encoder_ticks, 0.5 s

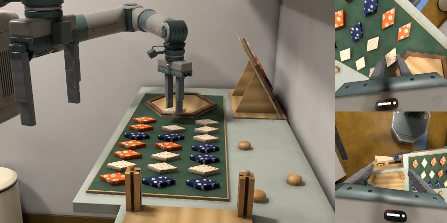R joints 120 46 -92 118 -62 98 -107, 475 -217 263, 0 0 -100, 0 100 0, 128. L joints 107 75 -107 120 -87 87 -76, 476 431 64, 0 -1 -100, -86 51 -1, 40. Torso joints 590. Base. Camera 940 -812 500, -35 88 -32, 93 37 0
3411,2575,1005,3391,1338,3158,833,128,3266,2899,829,3415,1063,3035,1184,40,590,0,0,2048

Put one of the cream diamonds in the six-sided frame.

3411,2575,1005,3389,1339,3159,833,128,3282,3011,843,3434,1057,3083,1380,30,590,0,0,2048
